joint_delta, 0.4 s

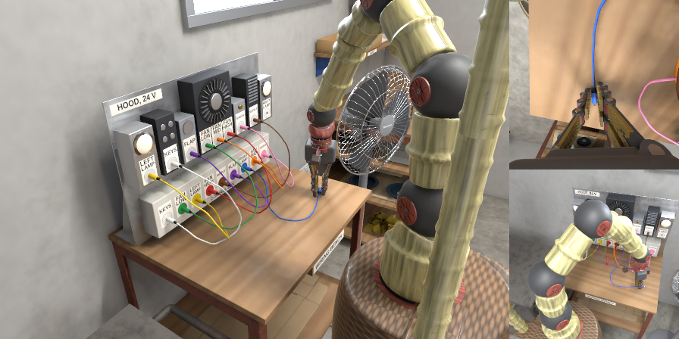R joints 36 5 37 105 -8 27 41, 418 -303 22, 4 -11 -99, 94 33 0, 11. Torso joints 171. Camera -63 692 679, 53 -71 -47, -81 -58 -4

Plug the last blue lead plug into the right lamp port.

R493435474541515545435489
